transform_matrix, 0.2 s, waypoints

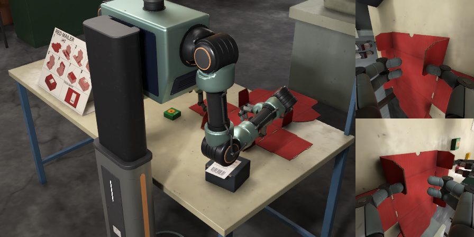R 405 -94 86, 0 65 -76, 0 76 65, 42, tips 0 -29 130, 12 30 130, -12 30 130. L 404 86 86, 0 -65 -76, -1 76 -65, 42, tips 0 29 130, 12 -30 130, -12 -30 131. Base. Camera -774 -1050 1048, 56 64 -52, 75 -66 -3
right matrix: -1.000 -0.004 -0.001 0.405 -0.004 0.762 0.648 -0.094 -0.002 0.648 -0.762 0.086; gripper: 0.042; thumb: 0.000 -0.029 0.130; index: 0.012 0.030 0.130; middle: -0.012 0.030 0.130
left matrix: -1.000 -0.008 0.005 0.404 -0.009 0.758 -0.652 0.086 0.001 -0.652 -0.758 0.086; gripper: 0.042; thumb: 0.000 0.029 0.130; index: 0.012 -0.030 0.130; middle: -0.012 -0.030 0.131
base: 0.000 0.000 0.000

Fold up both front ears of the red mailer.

right matrix: -1.000 -0.002 -0.002 0.405 -0.003 0.714 0.700 -0.075 0.000 0.700 -0.714 0.079; gripper: 0.045; thumb: 0.000 -0.032 0.131
left matrix: -1.000 -0.008 0.005 0.405 -0.009 0.713 -0.701 0.066 0.002 -0.701 -0.713 0.079; gripper: 0.045; thumb: 0.000 0.032 0.131
